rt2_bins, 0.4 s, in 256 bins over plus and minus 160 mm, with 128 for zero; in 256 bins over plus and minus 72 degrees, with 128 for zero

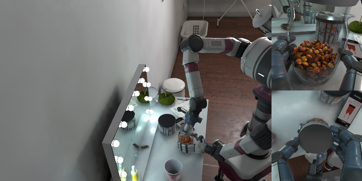R 512 -164 161, 13 -22 -97, -86 -51 1, 72, tips 0 -48 144, 23 36 147, 0 42 146, -23 36 146. L 518 -175 51, 40 -91 -8, -91 -40 0, 96, tips 0 59 146, 23 -54 147, 0 -55 147, -23 -54 147. Camera 1180 654 1309, -32 -71 -62, -87 49 -11

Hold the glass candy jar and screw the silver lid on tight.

0 130 125 126 135 133 128 139 128 128 128 128 128 128 128 128 128 128 128 128 128 128 128 128 128 128 71 128 124 128 128 125 128 128 125 128 128 126 128
